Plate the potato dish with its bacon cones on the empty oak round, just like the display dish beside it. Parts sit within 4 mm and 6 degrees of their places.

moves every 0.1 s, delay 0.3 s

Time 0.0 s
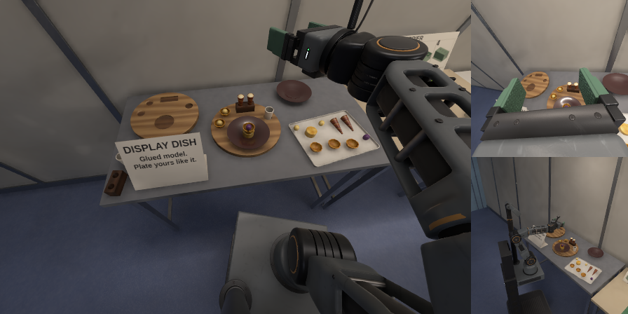C557 R529543355450513586587509549094e543538228 E509557

hold
B500500502
B500500507
B500500514
B500500522
B500500529
R499500500 B500500536
B500500542
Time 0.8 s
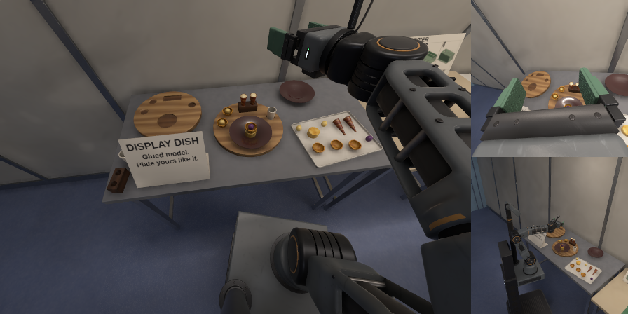C557 R529543355450513586587509549094e543538228 E509557

B500500548
B500500554
B500500559
B500500564
B500500568
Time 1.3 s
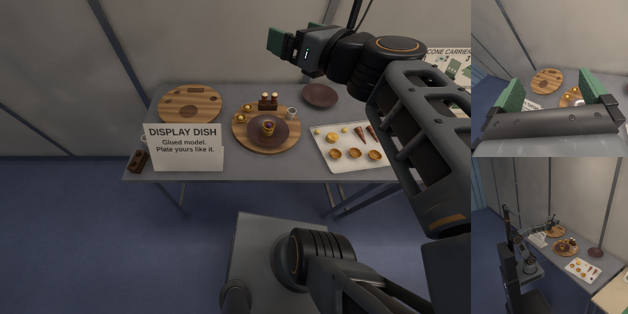C557 R529543355450513586587509549094e543538228 E509557

B500500573
R499500500 B500500576
B500500580
B500500582
B500500584
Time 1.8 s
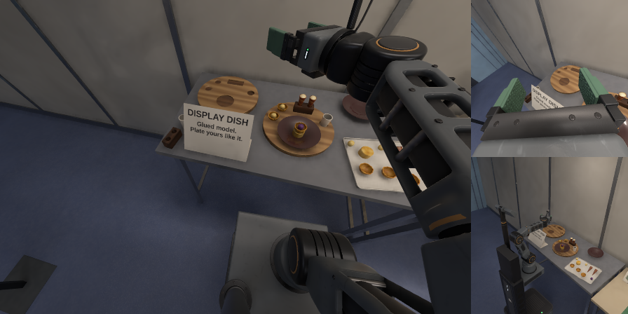C557 R529543355450513586587509549094e543538228 E509557

B500500585
B500500587
B500500587
B500500586
B500500584
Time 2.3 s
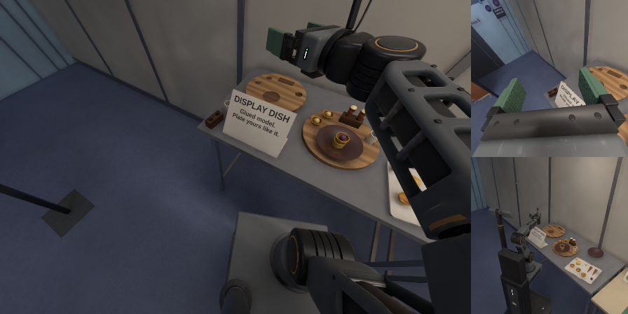C557 R529543355450513586587509549094e543538228 E509557

B500500583
B500500581
B500500578
B500500574
B500500570
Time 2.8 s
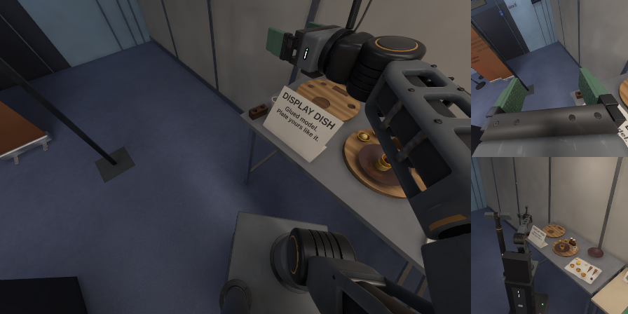C557 R529543355450513586587509549094e543538228 E509557

B500500566
R501500500 B500500561
B500500556
B500500550
B500500543
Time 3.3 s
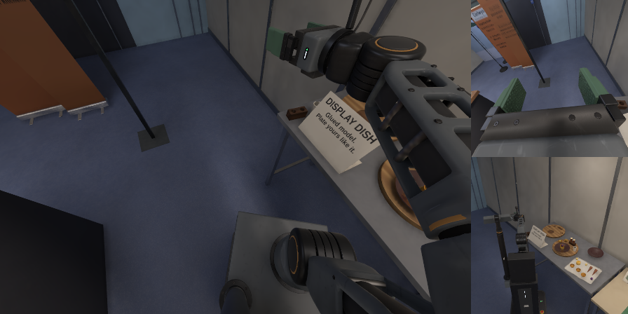C557 R529543355450513586587509549094e543538228 E509557

B500500536
B500500530
R501500500 B500500524
B500500517
R501500500 B500500509
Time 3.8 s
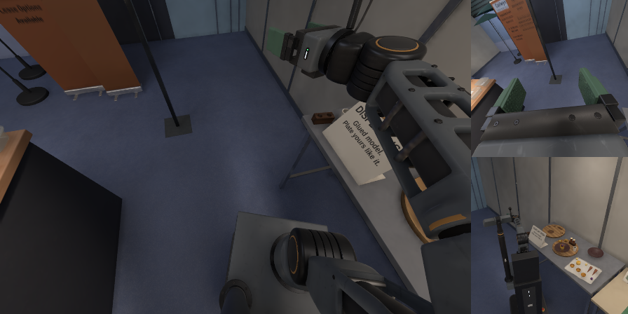C557 R529543355450513586587509549094e543538228 E509557

B502500504
B511500507
B525500515
B539501523
R500501503 B549501530
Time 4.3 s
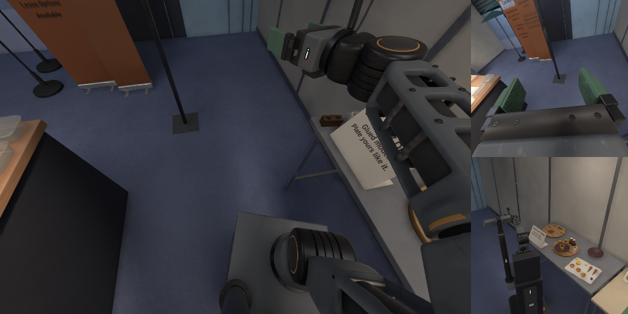C557 R529543355450513586587509549094e543538229 E509557

B556502535
B560502537
B561502536
B556502532
B548501529
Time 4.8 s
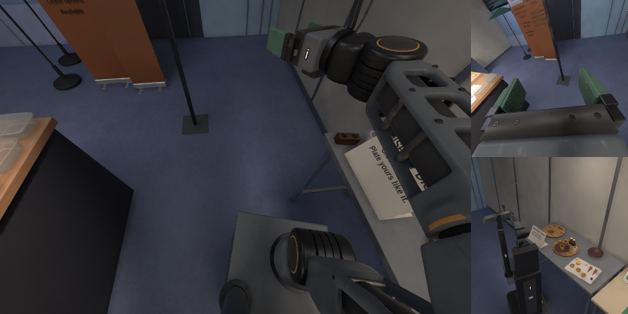C557 R529543355450513586587509549094e543538228 E509557

B536501521
B522500513
hold
hold
hold
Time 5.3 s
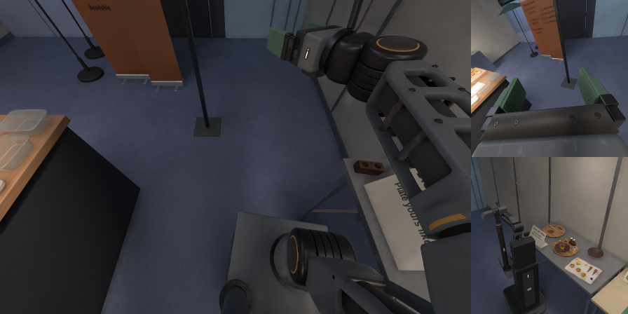C557 R529543354450513586587509549094e543538227 E509557

hold
hold
hold
B500500499
B501500495
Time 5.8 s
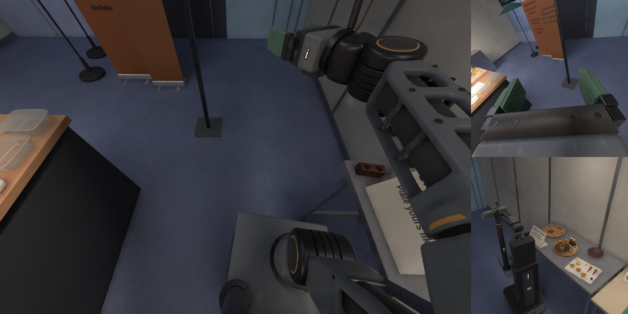C557 R529543355450513586587509549094e543538228 E509557

B502500488
B503500480
B504500472
R501500500 B505500465
B506500459
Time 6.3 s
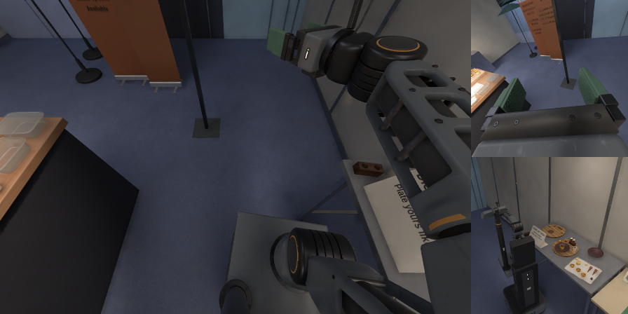C557 R529543355450513586587509549094e543538228 E509557

B507500453
B509500446
B510499440
R501500501 B510499435
B510499431
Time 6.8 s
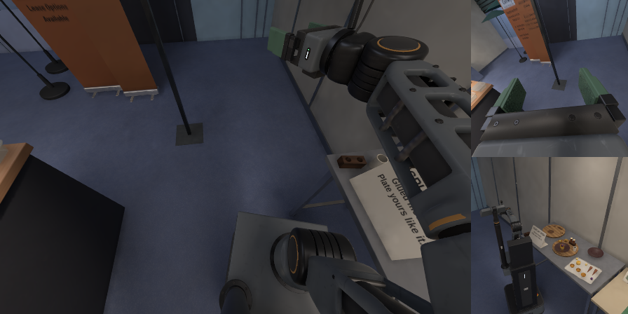C557 R530543355450513586587509549094e543538228 E509557

B511499427
B512499423
B513499420
B513499417
B513499416
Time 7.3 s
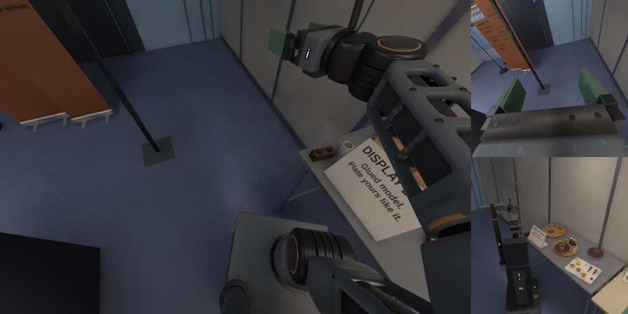C557 R530543355450513586587509549094e543538228 E509557

R501500500 B513499415
B513499415
B513499415
B513499416
B512499418
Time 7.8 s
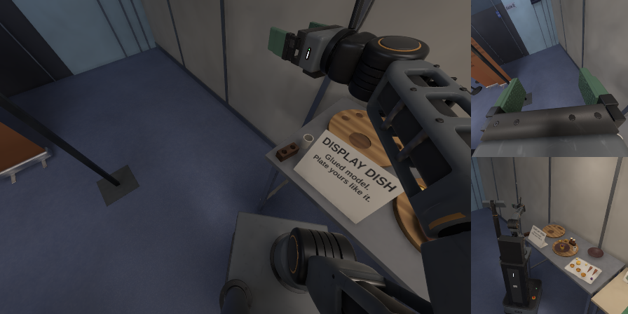C557 R530543355450513586587509549094e543538228 E509557

R500500500 B512499421
B512499424
B511499428
B510499432
B510499437
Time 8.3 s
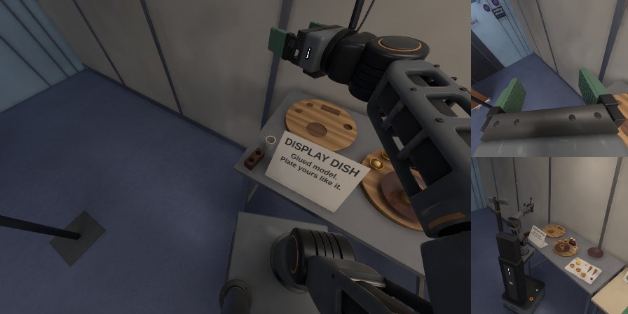C557 R530543355450513586587509549094e543538228 E509557

B509499442
B508499448
B507499455
R499500500 B506499461
R499500500 B505499468
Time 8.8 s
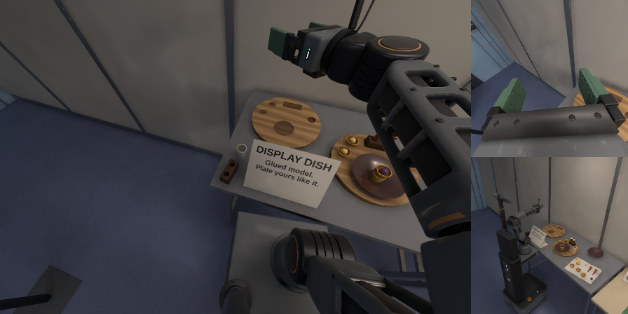C557 R530543355450513586587509549094e543538228 E509557

B504499475
B503499483
R499500500 B501499490
hold
hold
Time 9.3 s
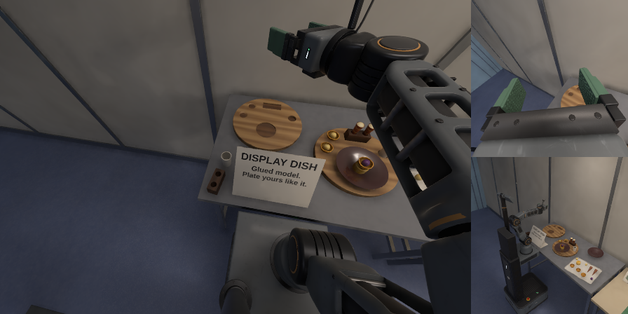C557 R530543355450513586587509549094e543538228 E509557

hold
hold
hold
R493505501501496495500 B500500500
R486510503501492488500
R481517503502489481500
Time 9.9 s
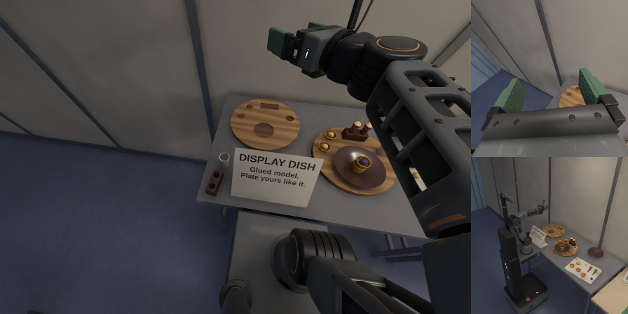C557 R529543355450513586587509549094e543538228 E509557

R479522500504486476500
R479525498505484474500
R481524498506483474500
R484523498507482474500
R485521497507482474500
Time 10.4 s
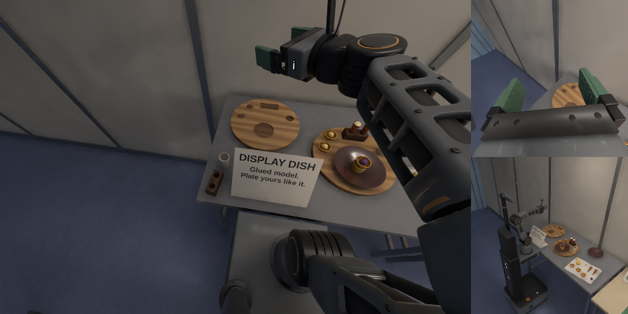C557 R521551355441526576575481564094e546536233 E509557

R486520497507481475500
R487520496508481476500
R488520496508480477500
R488519496508479477500
R488518496508478478500
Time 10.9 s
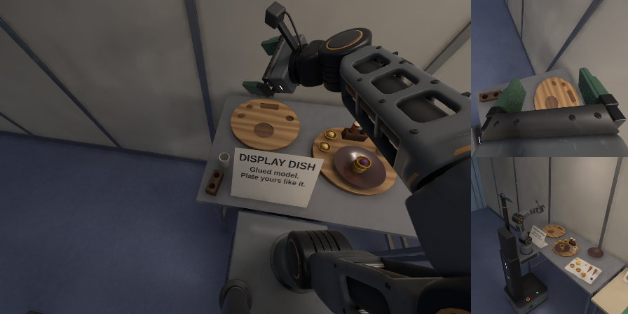C557 R512563354435547560532445577094e548534240 E509557

R489518496507478478500
R490518495507478479500
R490518495508477480500
R490518495507476480500
R491518495507475480500
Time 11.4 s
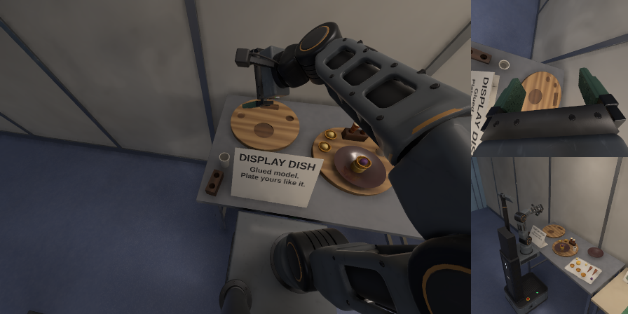C557 R506573351439567543475432569094e548533247 E509557

R491517495506475481500
R492517495506475482500
R492517495506474482500
R492518494505474482500
R492517494504473483500
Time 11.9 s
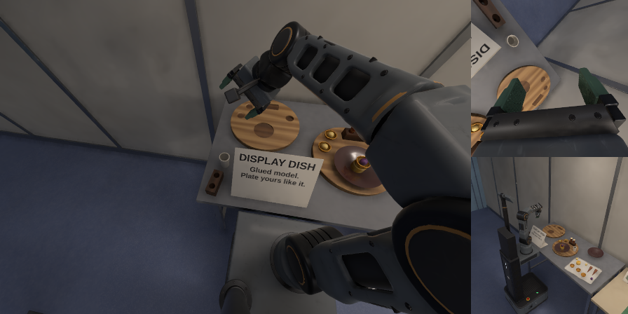C557 R501582349450582527426444537094e547533255 E509557

R492517494504473483500
R492518494503473484500
R492518493502473484500
R492519493502473484500
R492519493501472484500
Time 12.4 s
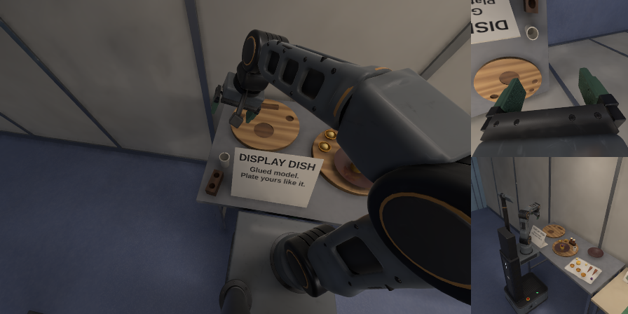C557 R497592346469594515405471489094e544533262 E509557

R492519493500472484500
R492520492499473484500
R492522491498473484500
R491524490497473484500
R488529487495476486500
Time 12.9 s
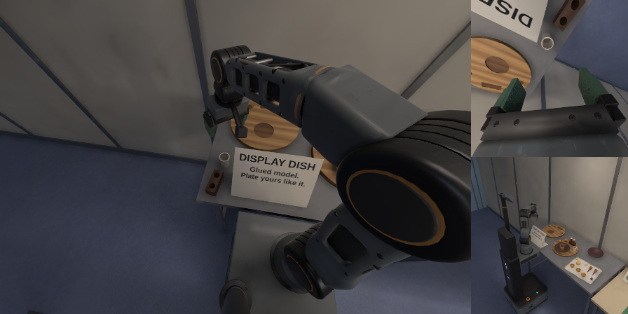C557 R492602342493600507419499441094e539534269 E509557

R486534484493480487500
R484540481492485489500
R483544478491489490500
R484546475490491490500
R486545475490492491500
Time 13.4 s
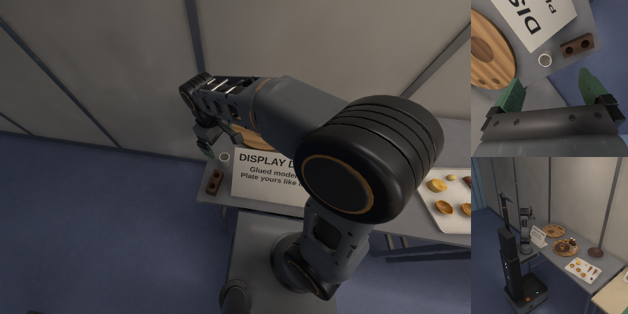C557 R486618335519598500454509412094e528538277 E509557

R491537480492494493500
R497526486495497495500
R500513492497499497500
R500504497
R500500500500500500500
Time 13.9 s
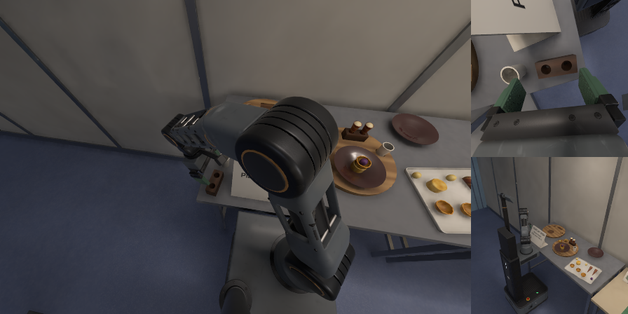C557 R479640323535593489468501405094e514546284 E509557

hold
hold
hold
R500506499500499500500
R501513498
R502517498
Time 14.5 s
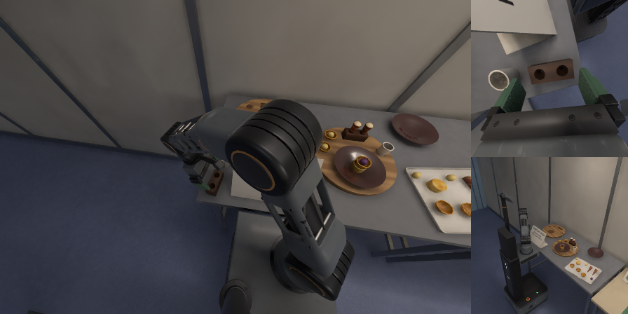C557 R479642322537592488469500405094e513546285 E509557

R504517499
R505516499
R505516498
R505514498
R504511499
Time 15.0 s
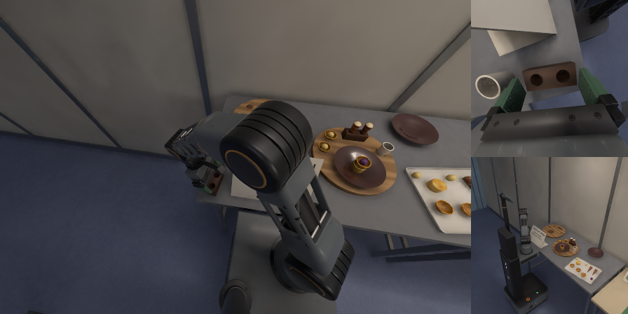C557 R481650321538592488469500405094e511548287 E509557

hold
R500502500
R500500500
hold
hold
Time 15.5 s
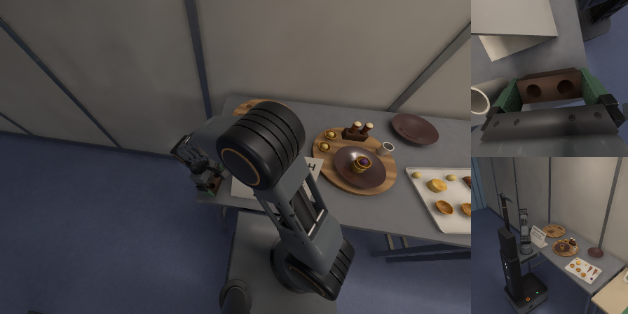C557 R482655321537592488469500405094e510550288 E509557

R500500500500500500489
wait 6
R500500500500500500492
hold
hold
R500489500
R500476502
R501464509
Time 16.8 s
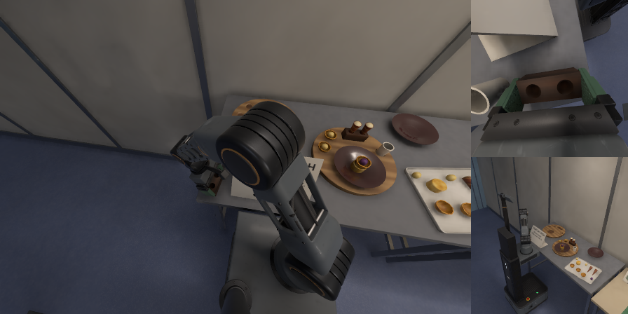C557 R482655321537592488469500405090e510550288 E509557

R503459519
R508462532
R513468541
R516475546500499500500
R518480547500497500500
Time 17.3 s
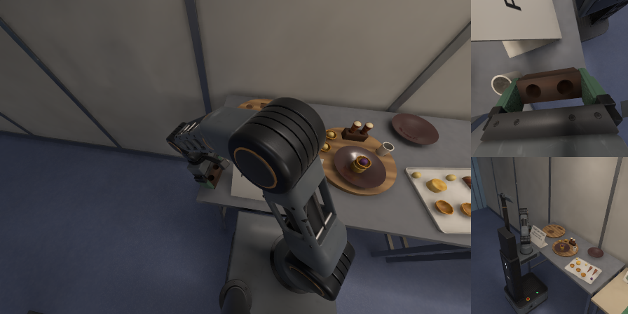C557 R483639326537592488469500405090e516545286 E509557

R521484549501491500500
R523487550501484500500
R524489550501478499500
R525491550501474499500
R526494550501471500500
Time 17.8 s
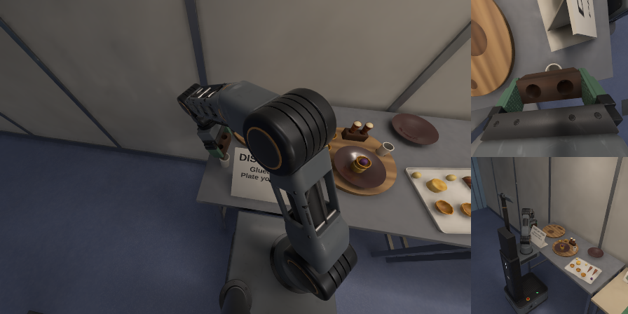C557 R493627351538592491478500402090e520548294 E509557

R527496549500469500500
R528497547501468500500
R528499545501468500500
R529501543501468500500
R529502543501468500500
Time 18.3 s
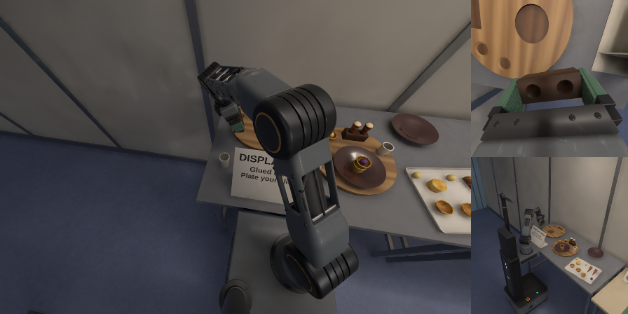C557 R506624378538592510528499404090e525551302 E509557

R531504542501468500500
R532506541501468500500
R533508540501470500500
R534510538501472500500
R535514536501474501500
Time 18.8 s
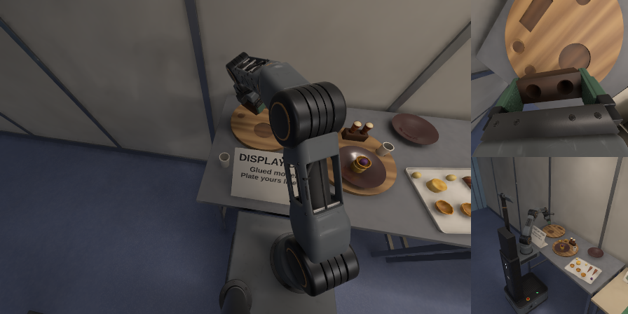C557 R523625401526592529577499436090e533555309 E509557

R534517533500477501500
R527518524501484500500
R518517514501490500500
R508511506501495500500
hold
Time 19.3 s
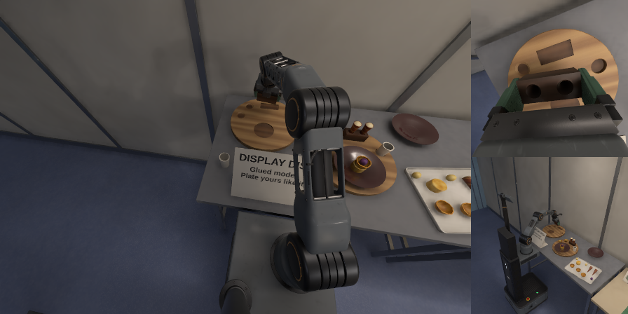C557 R541631420509592537597500477090e543565320 E509557

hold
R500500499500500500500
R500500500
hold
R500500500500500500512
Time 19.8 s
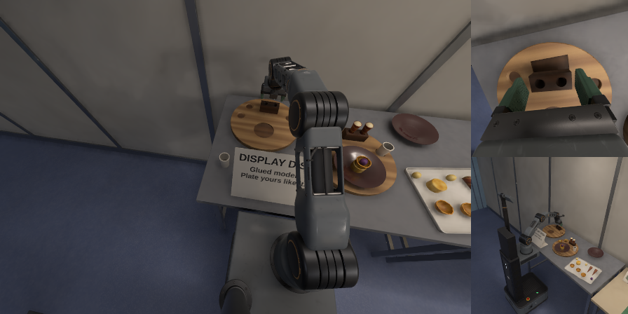C557 R544635422506592539599500483082e544567321 E509557

R499501495500501500500
R497503490500502500500
R496505487500503500500
R496508488500503500500
R497506492500502500500
hold
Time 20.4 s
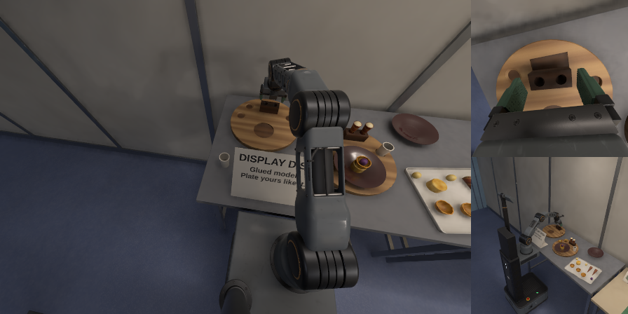C557 R543636419507592539598500481094e544564319 E509557

hold
hold
hold
R500508502
R501516505500501500500
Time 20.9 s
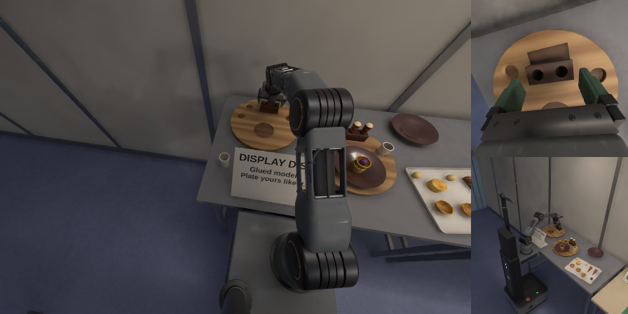C557 R542638417508592538598500479094e543563318 E509557

R501521506
R502520506
R502516505
R501512504
R500506502
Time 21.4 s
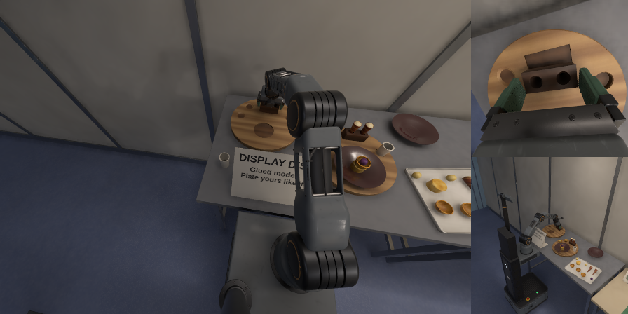C557 R542646419509592538598500478094e543568322 E509557

hold
R500500500
hold
hold
R500500500500500500489
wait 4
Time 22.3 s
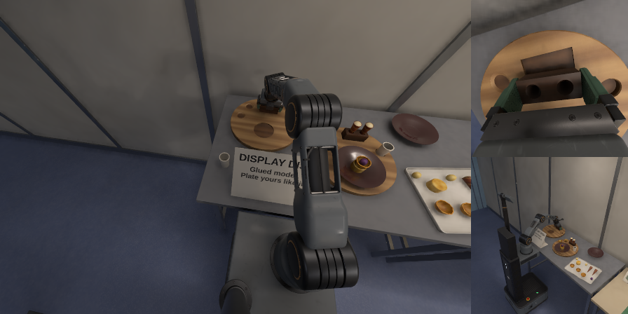C557 R543649420509592538598500478094e543570323 E509557

hold
hold
R500500500500500500492
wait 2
R501491504500499500500
R502483509500498500500
R504484516499496500500
R504491520499495501500
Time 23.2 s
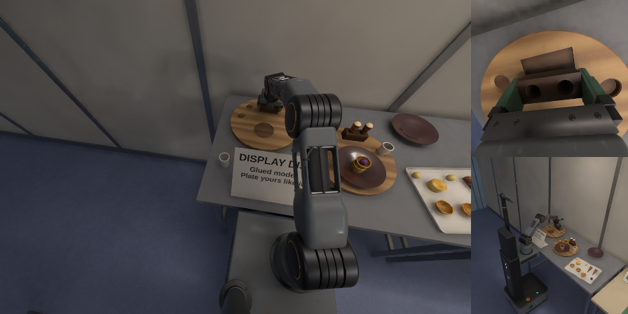C557 R543648421508592538598500479090e543570323 E509557

R503497514
R502499505500499500500
hold
R500500500
hold
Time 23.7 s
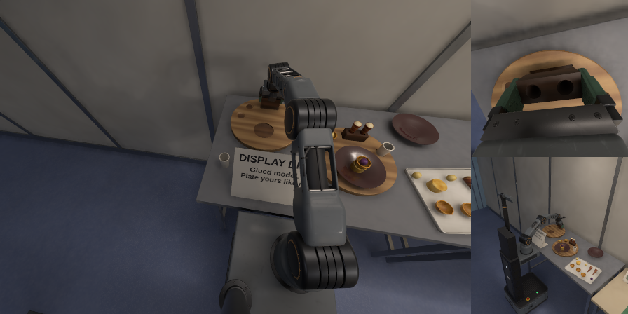C557 R544643427506592538599500484090e545576327 E509557

hold
R500506500501499499500
R500513500
R500514500
R500511500
R500509500
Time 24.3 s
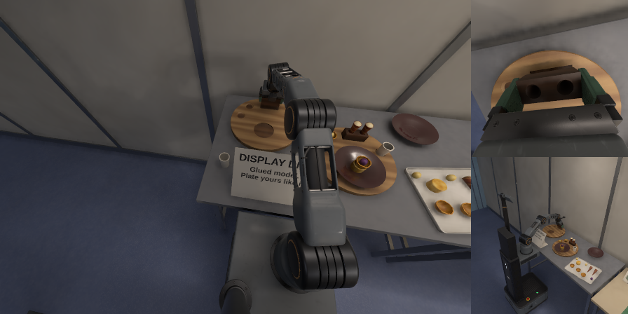C557 R544645427506592538599500485090e545577327 E509557

R500508499
R500505500
hold
hold
R501501500500500499514
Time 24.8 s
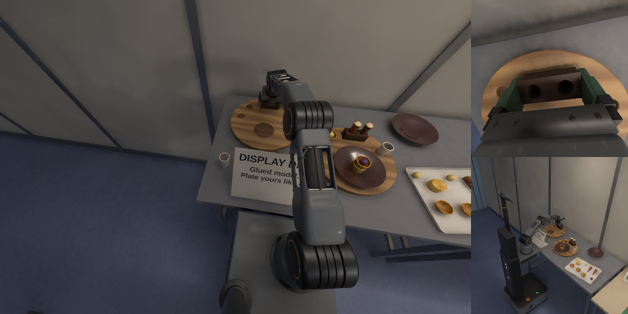C557 R544651427506592539599500485090e545578328 E509557

hold
hold
hold
R500500500
hold
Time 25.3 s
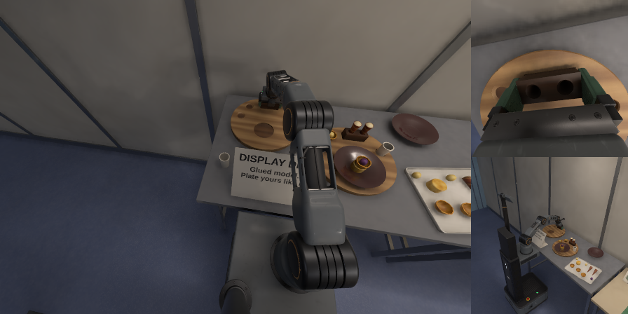C557 R544651427506592539599499485094e545578328 E509557

hold
hold
R500488499
R499475497
R498460494500501500500
R494454491500502500466
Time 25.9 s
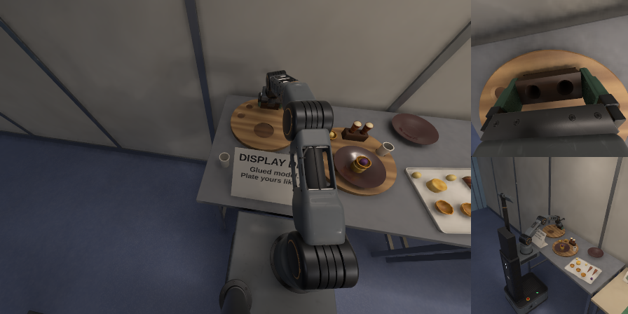C557 R544649427507592539599499485094e544578327 E509557

R480460484500505500500
R466473475499509501500
R458485468498513501500
R458492465498515500500
R460497462499516500500
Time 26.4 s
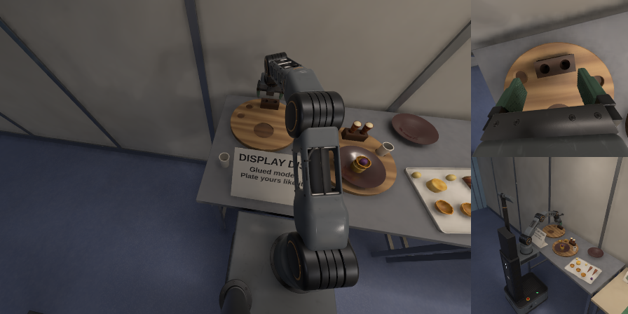C557 R536630420509592538597500478081e541564319 E509557

R461500459499518501500
R463502457498519501500
R464503456498519501500
R466505455498519501500
R468506453498519501500
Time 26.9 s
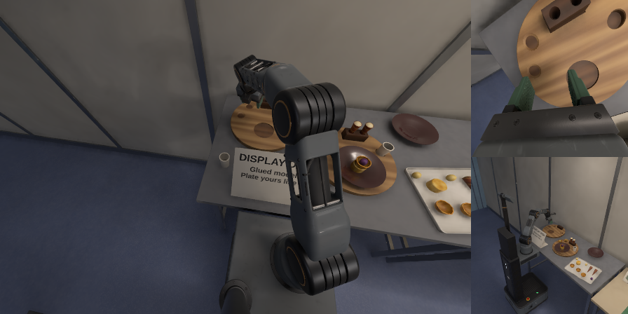C557 R515628399519593532586500449060e531554307 E509557

R471507452498519501500
R473508450499519501500
R475509449499518501500
R477511448499517501500
R480513448498515501500
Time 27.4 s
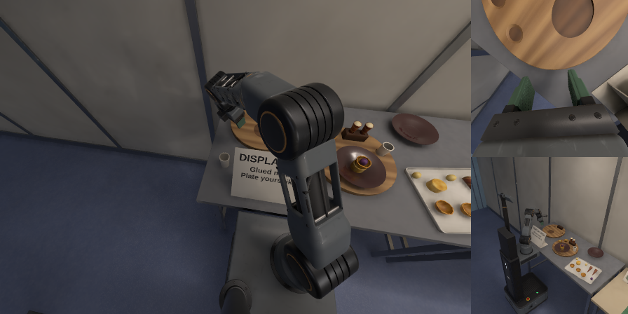C557 R499631374527594522563500422060e524548297 E509557

R484515450498513501500
R490516461499510501500
R496515473499506501500
R499510486499503501500
hold
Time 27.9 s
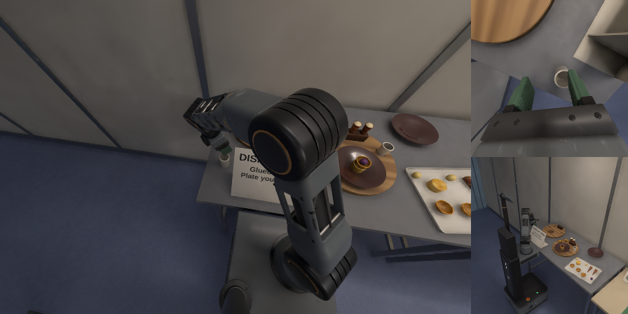C557 R489638348530594514541500409060e520544288 E509557

hold
hold
hold
R501507500
R503515500
